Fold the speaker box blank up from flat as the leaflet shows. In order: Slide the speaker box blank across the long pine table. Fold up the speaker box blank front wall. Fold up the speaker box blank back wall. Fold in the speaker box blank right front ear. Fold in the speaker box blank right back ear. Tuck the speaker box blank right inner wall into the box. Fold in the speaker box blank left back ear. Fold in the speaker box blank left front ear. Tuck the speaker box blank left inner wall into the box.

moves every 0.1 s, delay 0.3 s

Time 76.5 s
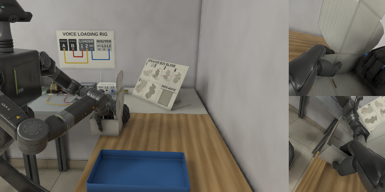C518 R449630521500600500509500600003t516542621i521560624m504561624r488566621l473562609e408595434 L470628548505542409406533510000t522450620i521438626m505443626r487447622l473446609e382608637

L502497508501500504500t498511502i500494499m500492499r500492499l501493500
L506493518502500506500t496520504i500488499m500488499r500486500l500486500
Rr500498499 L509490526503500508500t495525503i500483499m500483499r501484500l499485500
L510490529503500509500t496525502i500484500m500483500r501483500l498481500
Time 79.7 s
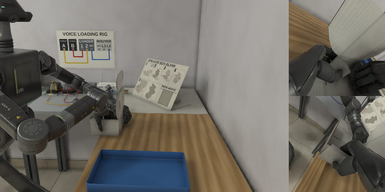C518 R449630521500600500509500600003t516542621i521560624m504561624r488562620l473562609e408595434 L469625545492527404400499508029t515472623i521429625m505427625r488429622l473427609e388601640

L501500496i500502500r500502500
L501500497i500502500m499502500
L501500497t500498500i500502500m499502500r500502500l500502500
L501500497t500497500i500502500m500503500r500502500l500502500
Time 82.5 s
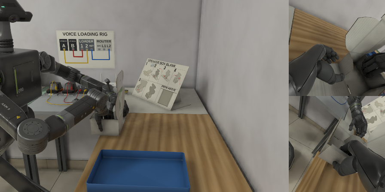C518 R449630521500600500509500600003t516542621i521560624m504561624r488562620l473562609e408595434 L461624568487540409401499514046t515484625i521423626m504422626r488422622l473420609e379590649

L470499510505506499500e487470509
L474499505504505499500e487479506
L475499502503505500500e484492503
L475499501503505500500e479500502
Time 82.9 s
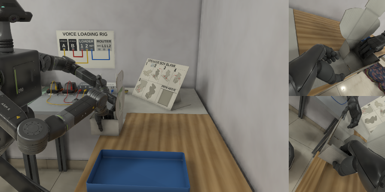C518 R449630521500600500509500600003t516542621i521560624m504561624r488562620l473562609e408595434 L446624576479551416403499523046t515484625i521423626m504422626r488422622l473420609e370574657

L472499500503505500500e470510500
L464499497503506499500e462519496
L463500487503505499500e462522494
L469501471502504500500e481514496
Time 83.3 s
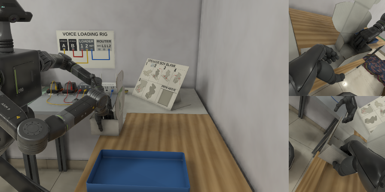C518 R449630521500600500509500600003t516542621i521560624m504561624r488562620l473562609e408595434 L436624578475555420405499530046t515484625i521423626m504422626r488422622l473420609e364569658

L487501468e507502500
L512500485
L530500501500498500500
L537500501500493500500
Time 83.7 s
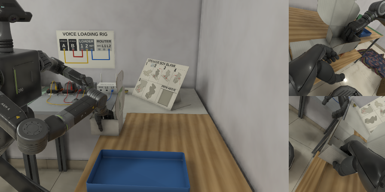C518 R449630521500600500509500600003t516542621i521560624m504561624r488562620l473562609e408595434 L422624570470558424407499535046t515484625i521423626m504422626r488422622l473420609e351576657

L533500494500490500500
L524499489501490500500
L515500487501491500500
L511501486501491500500
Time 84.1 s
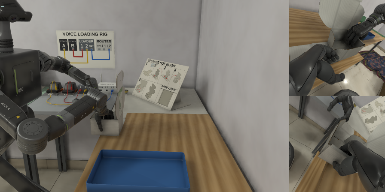C518 R449630521500600500509500600003t516542621i521560624m504561624r488562620l473562609e408595434 L432624569474557422405499531046t515484625i521423626m504423626r488422622l473420609e361575657

L510500486500491500500
L507499487500493500500
L504499487500495500500
L502499486
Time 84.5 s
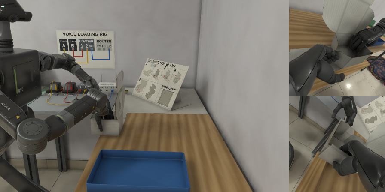C518 R449630521500600500509500600003t516542621i521560624m504561624r488562620l473562609e408595434 L439625564484558420402498518046t515484625i521424625m504423626r488422622l473420609e370570658

L501500486500497500500i501498500e499518497
L502500486500497500500
L503500487500497500500t500499500i501500500m500501500r500501500l500501500
L501500482t500495499i500502500r500502500
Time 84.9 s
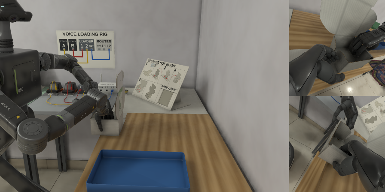C518 R449630521500600500509500600003t516542621i521560624m504561624r488562620l473562609e408595434 L441624559489558419401499512046t515484625i521423625m504423626r488422622l473420609e374571657

L499500477500499500500t500491498i500505499m500502499r500504500l500504500
L498499475t500488498i499507499m500504499
L499499480t500493499i500504499m500503499r500505500l499506500
L499499487t500498500i500502500m500502500r500505500l499505500
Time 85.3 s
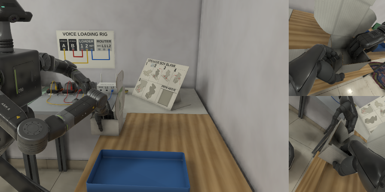C518 R449630521500600500509500600003t516542621i521560624m504561624r488562620l473562609e408595434 L441624553492558419400499509043t515481624i521424625m504423626r488423622l473421609e373581654

L499500493t500499500i500502500m500502500r500505500l500505500
L498500496
L498500497t500498500i500502500m500502500r500502500l500502500
L498500498t500497500i500503500m500502500r500502500l500502500
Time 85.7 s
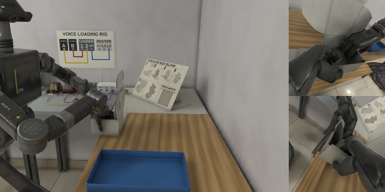C518 R449630521500600500509500600003t516542621i521560624m504561624r488562620l473562609e408595434 L440624546492558419400499509030t515473623i521429624m504427625r488429622l472428609e372593650

L499500498t500496499i500503500m500503500r500502500l500502500
L499500498t500495499i500504500
L498500497t500495499m500502500
L498500497t500498500i500502500
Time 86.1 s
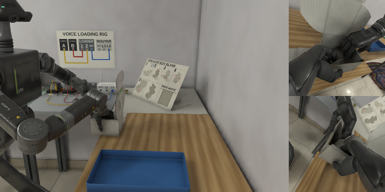C518 R449630521500600500509500600003t516542621i521560624m504561624r488562620l473562609e408595434 L439624545492558419400499509025t515471623i521431625m504429625r488433622l473431609e372594649

L498500497t500498500
Li500501500
Lt500495499i500505499m500504500r500503500l500503500
L501499502t500498500i500504500r500504500l500504500
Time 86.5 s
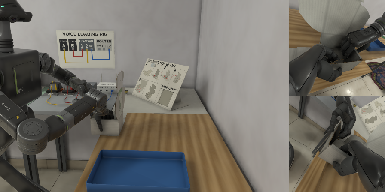C518 R449630521500600500509500600003t516542621i521560624m504561624r488562620l473562609e408595434 L438624544492558419400499509018t516466622i521434625m504432625r488433622l473432609e371595649

L502499506t500497499i500504499
L502500509t500501500i501500500m500500499
L503500511t500501501i500501500m500501500r500503500l500503500
L502500516r500501500l500501500
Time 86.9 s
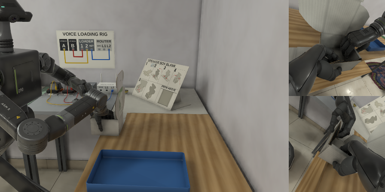C518 R449630521500600500509500600003t516542621i521560624m504561624r488562620l473562609e408595434 L438624544492558419400499509012t516463622i521437625m504435625r488437622l473435609e371595649

L502499524t500499500i499500500m500500501r500499500l500499500
L501499532t500500499i500499500m500498500r500497500l500497500
L501499537t500501499i500498500m500497500r500496500l500496500
L501499529t500506500i500496500m500495500r500494500l500494500
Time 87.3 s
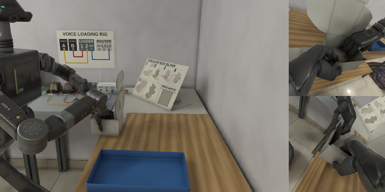C518 R449630521500600500509500600003t516542621i521560624m504561624r488562620l473562609e408595434 L438624550492558419400499509013t516465623i521437625m504436625r488439622l473437609e370588652

L501499513t500513502i500491501m500492501r500490500l500489500
Lt500513502i500491500r500491500
L501500499t500510501i500494500
Lm500498500
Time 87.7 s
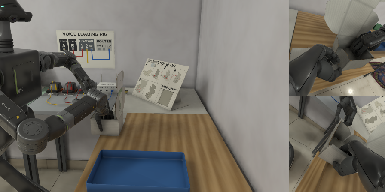C518 R449630521500600500509500600003t516542621i521560624m504561624r488562620l473562609e408595434 L439624563492558419400499509020t516467622i521434625m504432625r488433622l473431609e372566658

Lt500503501
L500500499
R500509498t501513495i500490497m500497499 L502499500500500499500
Rt500504499i500497499m500499500 L506497503500501496500
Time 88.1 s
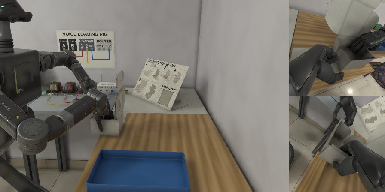C518 R449630521500600500509500600003t516542621i521560624m504561624r488562620l473562609e408595434 L439624563492558419400499509038t515479624i521426625m504426625r488425622l473423609e373564658

Rt500499500i500501500m500501500r500501500l500501500 L509496506500503494500
Rt500499500i500501500m500501500r500502500l500502500e500500499 L509495508500505492500e505490500
R500505498i500501500m500501500 L510495509500506492500
R501497499r500499500 L509494509500506491500
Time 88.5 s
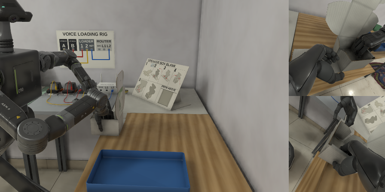C518 R449630522500600500509500600005t516541621i521560625m504561624r488562620l473562609e408595434 L440623564494558419400503510040t515481625i521426625m504426625r488425622l473423609e373564658

R498501499 L506501509501506492500
L508495509500505491500
L511493511500506489500
R500498499 L519491521500511481500
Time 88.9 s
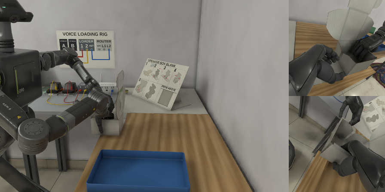C518 R450632521499600499509501600007t516540621i521562625m504563624r488563620l473564609e408595434 L444622568494559419402514517040t515481625i521426625m504426625r488425622l473423609e374561658

R499497499 L526488531501517472500
R499496500t500501499 L525491536503521467500
R500494499502500500500t500500499i500501500m500501500r500501500l500501500 L519497536504523466500
R501485499508500499500 L511503534505525467500e513533491
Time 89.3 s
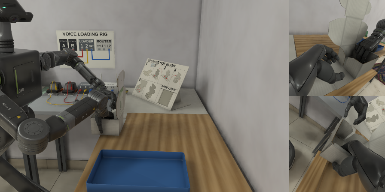C518 R450631521499600499509501600008t516540621i521562625m504563624r488562620l473564609e408595434 L450619575497560420410534529040t515481625i521426625m504426625r488425622l473423609e374562658

R501477498515500499500t501499500m500502500l500502500 L506508532507526467500
R502474496521500498500t500499500m500500499r500501500l500501500 L502511529507525468500
R503476494525500498500t500498501m500499500 L500515525507523472500
R503479492528500498500t499496501m500499500l500502500 L498521515505518479500
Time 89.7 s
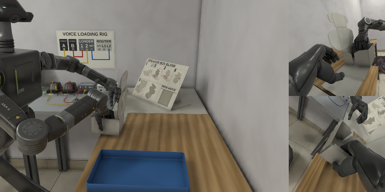C518 R450627522500600506509494599009t516540620i521563625m504563624r488563620l473564609e408595433 L457619590501565424448565555040t515481625i521426625m504426625r488425622l473423609e377573656

R504483491530500497500m500500501 L497523505502512487500
R505491488531500497500t500496501i500501500l500502500 L497516499501506494500
R504499488530500497500t500496502m500501501r500501501
R502505491521501498500t500495502i500501500
